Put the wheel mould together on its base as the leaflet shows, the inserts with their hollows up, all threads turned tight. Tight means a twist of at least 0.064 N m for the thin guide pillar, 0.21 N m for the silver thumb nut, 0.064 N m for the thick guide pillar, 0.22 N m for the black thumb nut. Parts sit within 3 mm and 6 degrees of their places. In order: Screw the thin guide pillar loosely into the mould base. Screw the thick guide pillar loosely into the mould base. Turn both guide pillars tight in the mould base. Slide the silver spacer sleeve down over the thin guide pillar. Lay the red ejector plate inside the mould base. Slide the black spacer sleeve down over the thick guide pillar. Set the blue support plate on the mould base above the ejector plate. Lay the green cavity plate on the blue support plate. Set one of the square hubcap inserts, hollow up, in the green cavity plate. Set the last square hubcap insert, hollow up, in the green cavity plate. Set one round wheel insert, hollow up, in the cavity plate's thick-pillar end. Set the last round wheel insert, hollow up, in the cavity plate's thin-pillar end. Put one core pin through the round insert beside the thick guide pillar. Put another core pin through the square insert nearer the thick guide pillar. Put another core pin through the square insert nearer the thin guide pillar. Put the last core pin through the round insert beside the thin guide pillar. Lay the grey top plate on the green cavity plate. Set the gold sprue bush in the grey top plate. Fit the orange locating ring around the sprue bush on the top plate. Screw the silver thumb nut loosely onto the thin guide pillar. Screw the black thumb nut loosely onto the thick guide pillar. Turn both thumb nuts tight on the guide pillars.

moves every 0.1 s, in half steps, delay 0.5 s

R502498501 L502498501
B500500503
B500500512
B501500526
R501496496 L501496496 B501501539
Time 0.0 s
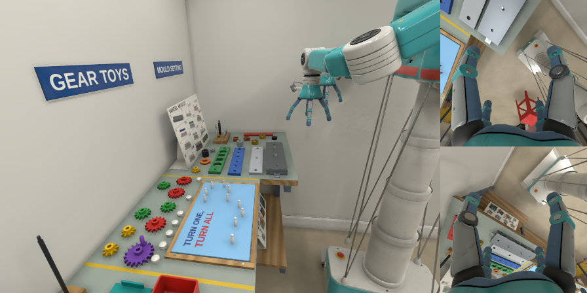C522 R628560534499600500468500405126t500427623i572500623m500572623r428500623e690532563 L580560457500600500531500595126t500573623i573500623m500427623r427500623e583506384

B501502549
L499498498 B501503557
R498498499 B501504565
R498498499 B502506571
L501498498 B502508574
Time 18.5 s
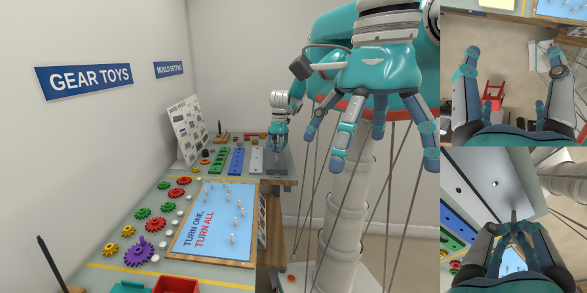C522 R552596465497600497498497400005t500492622i508500622m500511622r490500622e585562529 L546534322500600500434500575126t500573623i573500623m500427623r427500623e607477283

R499500498498600499500t499522484i471502476m497464466r535502468e479496517
R499500498498602499500t499522485i471502477m497464467r535502468e458492538
R498500499498606499500t499522484i471502477m497464467r535502468e457490533
R498500499500610500500t499522484i471502477m497464467r535502468e463492527
R498500499500616500500t499522484i471502477m497464467r535502468e469492520
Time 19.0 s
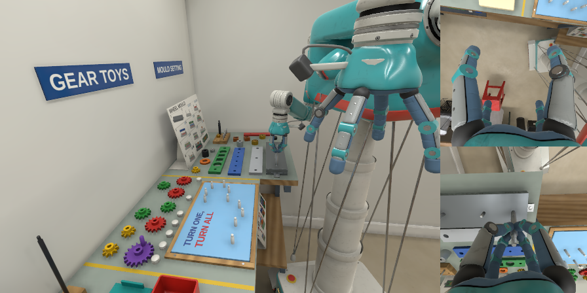C522 R553596465496600501408496462005t500492622i508500622m500511622r490500622e604569511 L546534322500600500434500575126t500573623i573500623m500427623r427500623e607477283

R500500500498618499500t499522484i471502477m497464467r535502468e477492516
R500500500498608499500t499522484i471502477m497464467r535502468e484494512
R500500500500568500500t499522484i471502477m497464467r535502468
Rt499522485i471503477m497464467r535502468e498500501
R502500501t499522485i471503477m497464467r535502468
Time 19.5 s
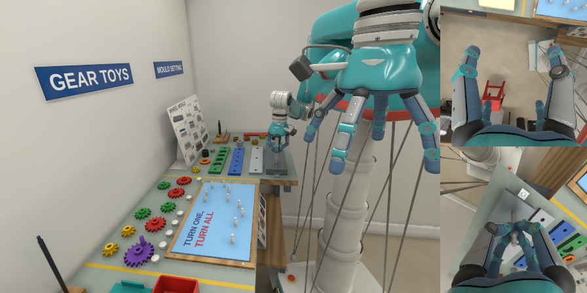C522 R552596465498600503418497557005t500492622i508500622m500511622r490500622e593567519 L546534322500600500434500575126t500573623i573500623m500427623r427500623e607477283

Rt499522485i471503477m497464467r535502468
Rt499516490i478502486m498472479r527502480
R502500501500502500500t500505497i493501496m499491495r509501495
Rt500499500i501500500m500501500r499500500
Rt500498500i502500500m500502500r498500500
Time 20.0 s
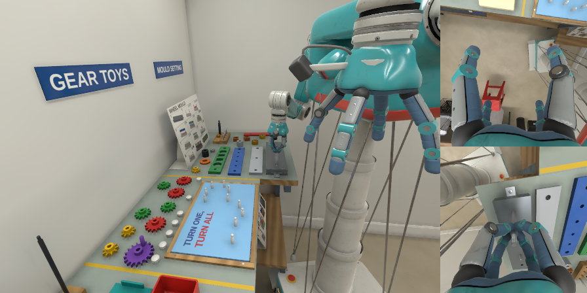C522 R552596465499600503456497590005t500492622i508500622m500511622r490500622e591566520 L546534322500600500434500575126t500573623i573500623m500427623r427500623e607477283

R502500501500496500500t500497500i503500500m500502500r497500500e493496509
R502488501500482500500t500495500i504500500m500503500r496500500e469488522
R499474502500464500500t500491500i509500500m500508500r492500500e442478535
R499458502500446500500m500507500r494500500e419464541
R498448508501436498500m500504500e408450546
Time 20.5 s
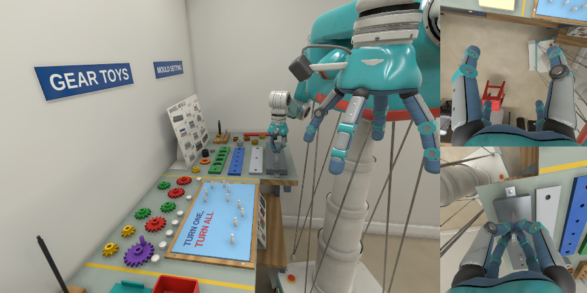C522 R552596465499600503457497590009t500490623i511500622m500513623r488500623e591566520 L546534322500600500434500575126t500573623i573500623m500427623r427500623e607477283

R487446532501438498500t500498500e406430565
R473450557499442498500e414406590
R460460580499450498500e436386606
R453468592499458498500e476392604
R451472596499460498500e506402593
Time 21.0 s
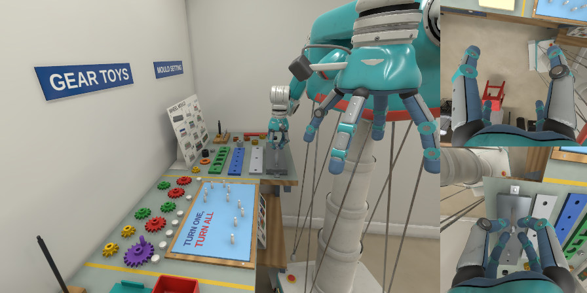C522 R552590465498600502431497572025t500481623i519500622m500520623r481500623e580561526 L546534322500600500434500575126t500573623i573500623m500427623r427500623e607477283

R453472597499460498500e524410584
R451472596499460498500
R451474598499458498500
R451474598498458499500e539432546
R451472598500458500500
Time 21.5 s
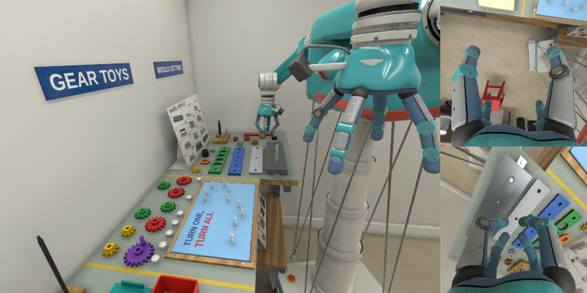C522 R541578486499600501404499528027t500480623i520500623m500520623r480500623e563531555 L546534322500600500434500575126t500573623i573500623m500427623r427500623e607477283

R451472596500458500500
R452474594500460500500
R451474598500458500500
R451472596500458500500
R451472596499458502500
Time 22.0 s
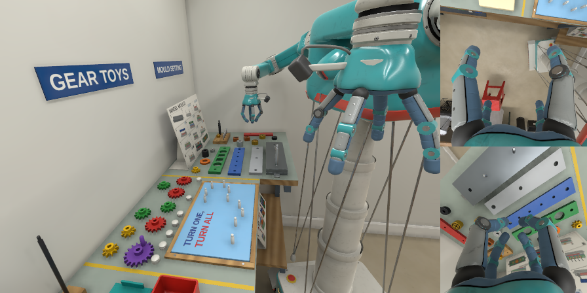C522 R529572510500600499400500494027t500480623i520500623m500520623r480500623e570514568 L546534322500600500434500575126t500573623i573500623m500427623r427500623e607477283

R451472596499458502500
R451472598502458501500
R451472596502458501500
R451474596500458500500
R451474596500458500500
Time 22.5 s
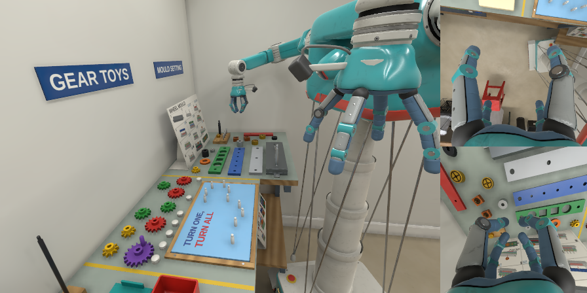C522 R515565536500600499410500457027t500480623i520500623m500520623r480500623e576499574 L546534322500600500434500575126t500573623i573500623m500427623r427500623e607477283

R452474594502458501500
R451472596502458501500
R453472592502460501500
R457474585502464501500
R469480566502472501500
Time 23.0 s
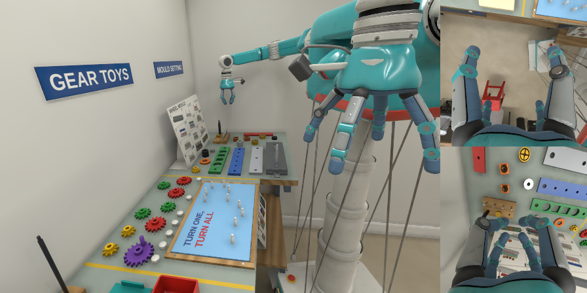C522 R500557565500600499435499424027t500480623i520500623m500520623r480500623e572496573 L546534322500600500434500575126t500573623i573500623m500427623r427500623e607477283

R479486544502480501500
R491492524
R498496508
hold
R500498500500500500500
